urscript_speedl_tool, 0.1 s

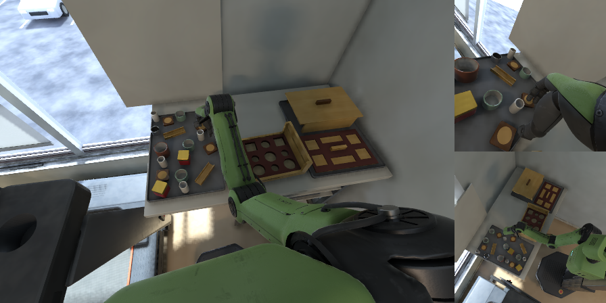R -88 588 492, 0 100 -2, -52 1 86, 54, tips 15 12 124, 24 79 125, 6 83 125, -10 40 66. Base. Camera 700, 0 84 54, 100 0 0

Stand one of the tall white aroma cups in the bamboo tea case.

speedl(in_tool([0.032, 0.120, 0.091, 0.00, 0.00, 0.00]), a=5)
rq_move(151)
set_thumb([0.001, 0.013, 0.001])
set_index([0.000, 0.000, 0.000])
set_middle([0.000, 0.012, 0.000])
set_ring([0.000, 0.000, 0.000])
set_base([0.000, 0.000, 0.00])
